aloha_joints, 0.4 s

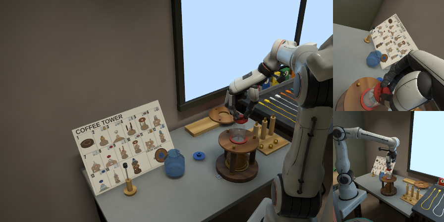R joints 58 -6 111 11 92 -124, 382 -259 291, -1 0 -100, 87 50 -1, 12, tips 22 48 176, 34 81 178, 9 82 177, -14 61 79, -31 59 72. Torso joints 396. Base. Camera -84 663 935, 59 -62 -52, -75 -66 -7
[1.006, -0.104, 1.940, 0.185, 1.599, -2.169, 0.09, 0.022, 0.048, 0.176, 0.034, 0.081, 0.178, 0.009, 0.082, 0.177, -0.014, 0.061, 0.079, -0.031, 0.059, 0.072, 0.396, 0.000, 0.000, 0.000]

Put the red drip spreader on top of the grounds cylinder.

[0.998, -0.098, 1.964, 0.206, 1.562, -2.167, 0.00, 0.024, 0.057, 0.174, 0.032, 0.075, 0.176, 0.009, 0.078, 0.176, -0.015, 0.061, 0.079, -0.030, 0.059, 0.072, 0.396, 0.000, 0.000, 0.000]
